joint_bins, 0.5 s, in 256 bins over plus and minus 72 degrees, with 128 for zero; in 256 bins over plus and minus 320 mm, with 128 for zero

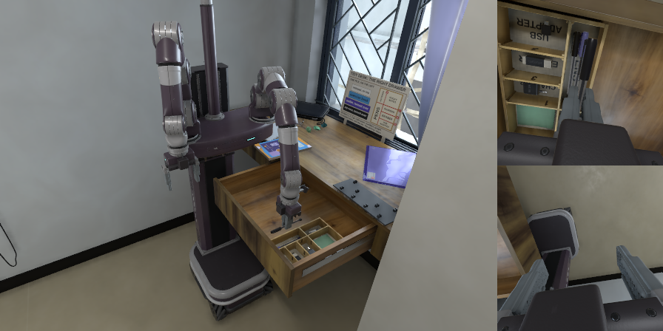R joints 24 -4 29 135 0 19 -24, 256 -277 1065, 1 0 -100, 0 -100 0, 94. L joints -19 48 41 65 0 26 -71, 459 51 864, -2 1 -100, -100 0 2, 8. Torso joints 821. Base. Camera 1144 -519 1696, -73 42 -54, 51 86 -1

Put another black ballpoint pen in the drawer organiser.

128 129 126 129 128 128 128 255 128 155 127 107 128 124 128 0 128 128 128 128
